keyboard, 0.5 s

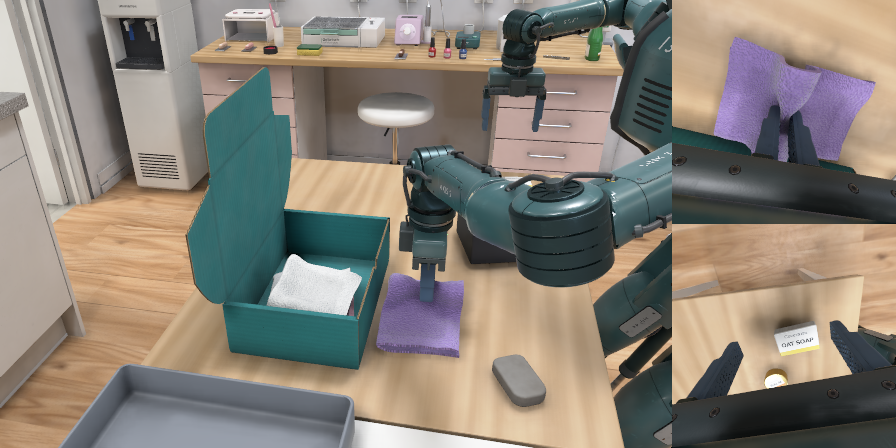R 366 482 1255, -1 100 0, 99 1 -12, 97. L 124 564 769, -1 100 0, -15 -1 -99, 11. Base. Camera 1411, -2 50 87, 100 3 0

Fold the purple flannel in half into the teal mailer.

L> a2 r55 s1 q6 x4
